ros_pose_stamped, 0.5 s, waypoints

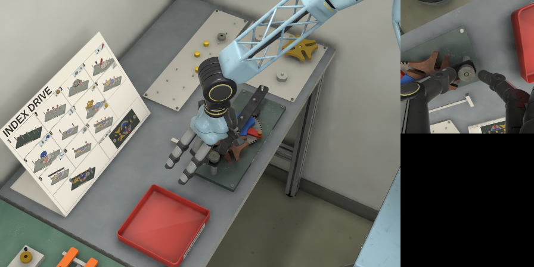R 619 81 89, 0 1 -100, 40 92 1, 37, tips 0 -31 176, 30 122 160, 0 29 178, -30 122 159. Base. Camera 154 940 1371, 32 -54 -78, -86 -51 0
pose: {position: {x: 0.6185, y: 0.0809, z: 0.0885}, orientation: {x: -0.205, y: -0.979, z: -0.005, w: 0.000}}
gripper: {position: 0.0366}
thumb: {thumb_x: 0.0000, thumb_y: -0.0311, thumb_z: 0.1760}
index: {index_x: 0.0303, index_y: 0.1215, index_z: 0.1599}
middle: {middle_x: 0.0000, middle_y: 0.0288, middle_z: 0.1779}
ring: {ring_x: -0.0303, ring_y: 0.1219, ring_z: 0.1593}
base: {forward: 0.0000, left: 0.0000, turn_left: 0.000}

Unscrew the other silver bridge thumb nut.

pose: {position: {x: 0.6186, y: 0.0800, z: 0.0885}, orientation: {x: -0.628, y: -0.778, z: -0.001, w: -0.006}}
thumb: {thumb_x: 0.0000, thumb_y: -0.0308, thumb_z: 0.1757}
index: {index_x: 0.0303, index_y: 0.1255, index_z: 0.1559}
middle: {middle_x: 0.0000, middle_y: 0.0286, middle_z: 0.1780}
ring: {ring_x: -0.0303, ring_y: 0.1241, ring_z: 0.1573}
base: {forward: -0.0001, left: 0.0000, turn_left: 0.000}
